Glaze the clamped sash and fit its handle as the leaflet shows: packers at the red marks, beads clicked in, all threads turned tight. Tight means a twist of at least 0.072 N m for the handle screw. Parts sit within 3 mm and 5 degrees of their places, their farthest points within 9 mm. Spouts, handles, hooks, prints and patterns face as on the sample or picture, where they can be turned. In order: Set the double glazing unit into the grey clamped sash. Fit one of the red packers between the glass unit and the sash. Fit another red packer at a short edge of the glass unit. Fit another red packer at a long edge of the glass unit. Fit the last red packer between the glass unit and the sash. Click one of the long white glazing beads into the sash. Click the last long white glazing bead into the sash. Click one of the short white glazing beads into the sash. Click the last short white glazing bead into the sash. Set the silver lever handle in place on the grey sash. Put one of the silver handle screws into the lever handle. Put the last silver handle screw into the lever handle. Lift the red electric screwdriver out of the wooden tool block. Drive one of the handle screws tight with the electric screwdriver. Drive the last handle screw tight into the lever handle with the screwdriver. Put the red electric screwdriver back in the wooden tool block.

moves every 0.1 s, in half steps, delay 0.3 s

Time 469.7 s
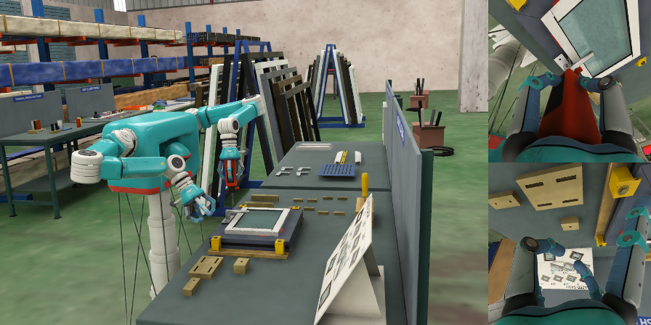C513 R462633631552582477582459539021t500482611i596500609m500517611r410500614e373577608 L483621713500598478600498491035t500523622i524500622m500475622r476500622e508556790

L498496501
hold
hold
L498498501
L499502498
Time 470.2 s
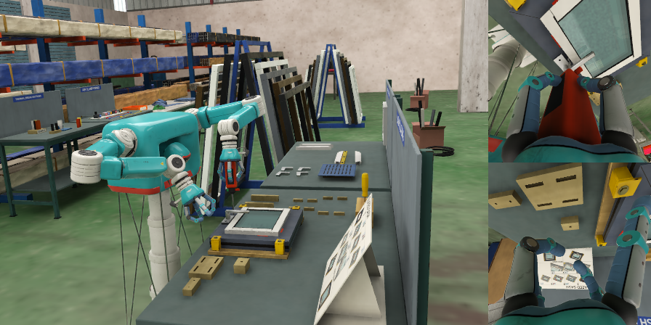C513 R462633631552582477582459539021t500482611i596500609m500517611r410500614e373577608 L483623712500597478600498492035t500523622i524500622m500475622r476500622e508557790

L499504498
L499506498498500501500
L499506498
L499506498
L499502498
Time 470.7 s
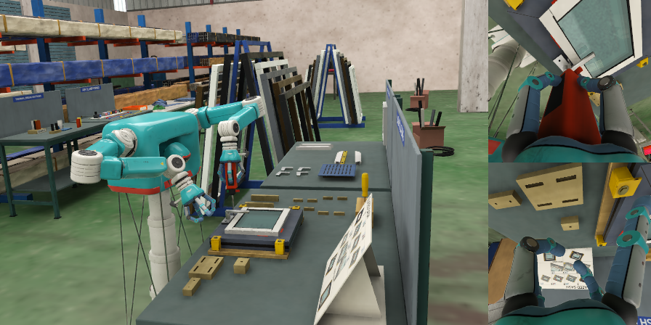C513 R462633631552582477582459539021t500482611i596500609m500517611r410500614e373577608 L483624712500597478600498492035t500523622i524500622m500475622r476500622e508557789

L499502498
L498502499
L498500501
hold
hold
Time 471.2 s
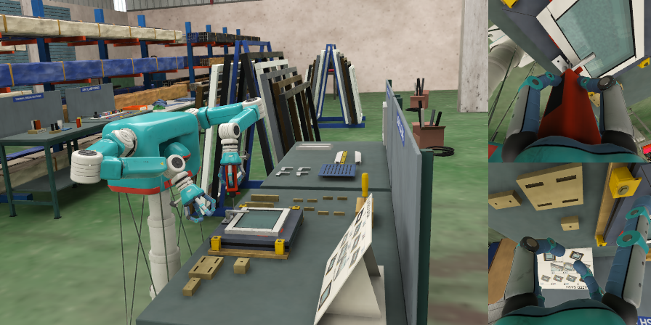C513 R462633631552582477582459539021t500482611i596500609m500517611r410500614e373577608 L483627711499597477600499492035t500523622i524500622m500475622r476500622e509559789

hold
hold
hold
hold
L498494501
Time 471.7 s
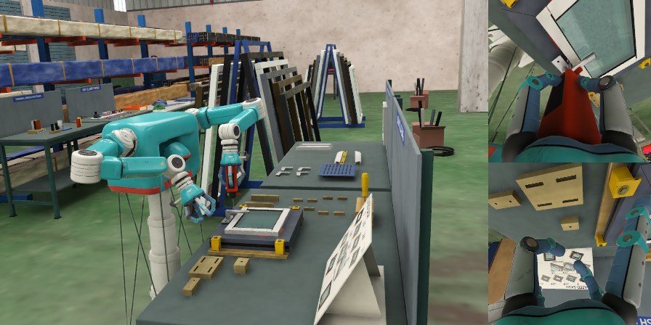C513 R462633631552582477582459539021t500482611i596500609m500517611r410500614e373577608 L483627711499597477600499492035t500523622i524500622m500475622r476500622e509560789

hold
hold
hold
L498496501504500499500
L498494501510500497500
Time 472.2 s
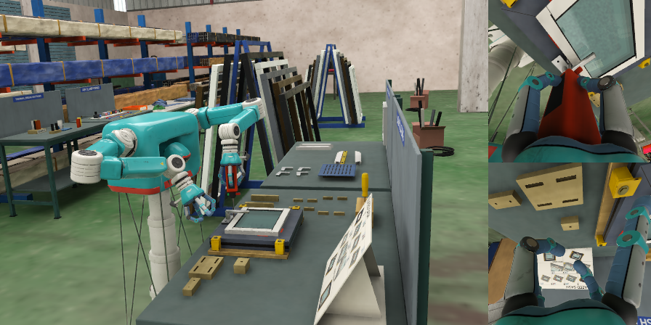C513 R462633631552582477582459539021t500482611i596500609m500517611r410500614e373577608 L483627711499597477600499492035t500523622i524500622m500475622r476500622e509559789

L498494499522500496500
L497494497531498493500
L497494503531498491500
L498494509525500492500
L502494514519500494500
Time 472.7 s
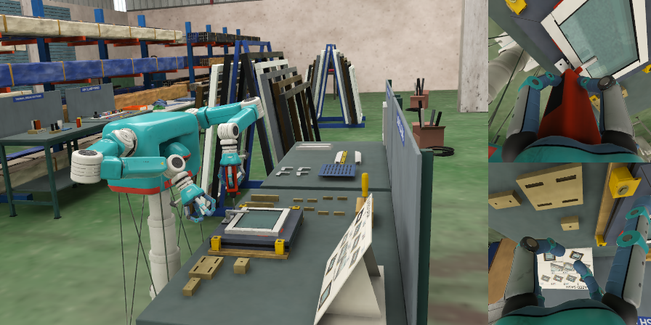C513 R462633631552582477582459539021t500482611i596500609m500517611r410500614e373577608 L483627711502599488600497491035t500523622i524500622m500475622r476500622e507558785

L503496516513500496500
L502496512508500498500
L500496508506500498500
hold
hold
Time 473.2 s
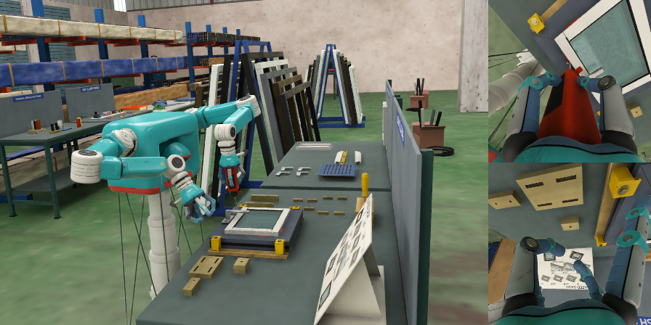C513 R462633631552582477582459539021t500482611i596500609m500517611r410500614e373577608 L484626714507599507599494491035t500523622i524500622m500475622r476500622e503555776

hold
L496492501
L496488501
L495486497502500499500
L493488492504500499500
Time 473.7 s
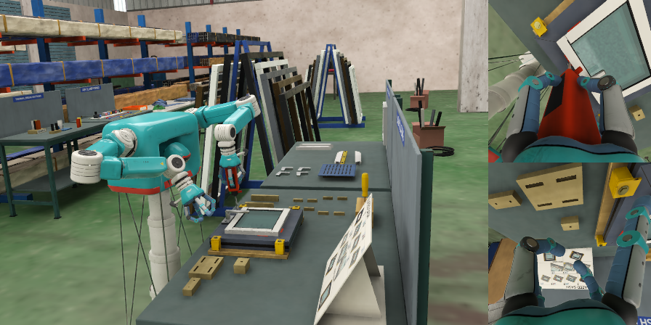C513 R462633631552582477582459539021t500482611i596500609m500517611r410500614e373577608 L484626715507599509599493491035t500523622i524500622m500475622r476500622e502555776

L488492483508500498500
L486496475511498497500
L486498475511498497500
L490496480510500497500
L495496489
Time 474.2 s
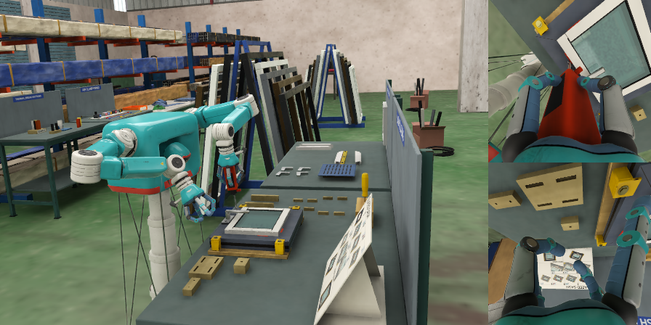C513 R462633631552582477582459539021t500482611i596500609m500517611r410500614e373577608 L482625712508599513599493491035t500523622i524500622m500475622r476500622e500554772

L497496497
hold
hold
L499498502
L499502502
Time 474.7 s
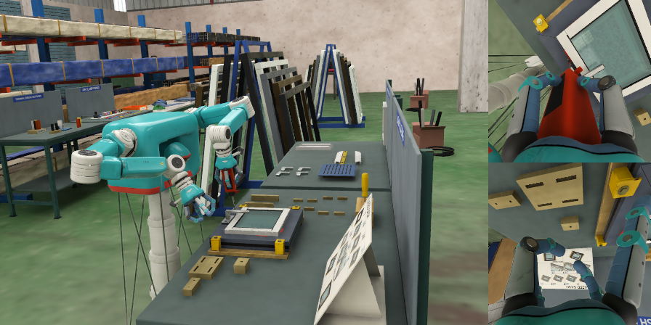C513 R462633631552582477582459539021t500482611i596500609m500517611r410500614e373577608 L481625708510598519599492490035t500523622i524500622m500475622r476500622e495555765

L499504504
L499502504
L500498506
L500496508
L500496508
